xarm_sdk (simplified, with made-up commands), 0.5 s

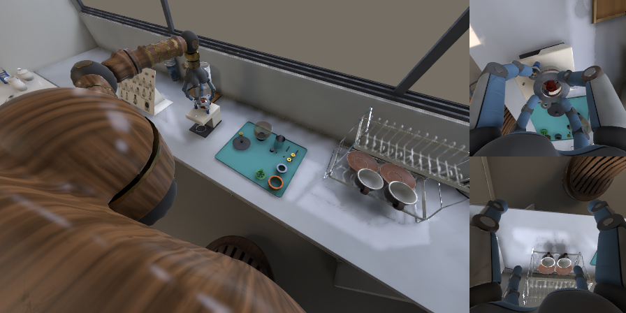R 365 -468 1303, 0 0 -100, 61 79 0, 195, tips 0 -110 179, 109 0 179, 0 109 179, -109 0 179. L 644 675 1092, 0 0 -100, 84 55 0, 62, tips 0 39 178, 55 0 178, 0 -42 178, -54 0 178. Base. Camera 94 42 1653, 47 33 -82, 57 -82 0
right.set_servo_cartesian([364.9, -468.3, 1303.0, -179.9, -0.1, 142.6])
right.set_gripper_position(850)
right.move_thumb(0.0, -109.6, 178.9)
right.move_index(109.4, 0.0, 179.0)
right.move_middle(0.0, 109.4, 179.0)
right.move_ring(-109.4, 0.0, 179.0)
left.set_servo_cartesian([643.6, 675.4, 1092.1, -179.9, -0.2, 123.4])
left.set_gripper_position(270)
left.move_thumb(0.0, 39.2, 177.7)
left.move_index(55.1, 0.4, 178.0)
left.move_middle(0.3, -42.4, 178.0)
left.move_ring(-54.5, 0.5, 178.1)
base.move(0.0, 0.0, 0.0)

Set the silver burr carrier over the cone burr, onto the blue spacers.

right.set_servo_cartesian([364.9, -468.1, 1303.0, -179.9, -0.1, 142.6])
left.set_servo_cartesian([643.0, 675.6, 1079.7, -180.0, -0.2, 123.4])
left.set_gripper_position(206)
left.move_thumb(0.0, 31.9, 174.7)
left.move_index(43.2, 0.2, 175.0)
left.move_middle(-0.2, -30.8, 173.2)
left.move_ring(-42.6, 0.3, 175.1)
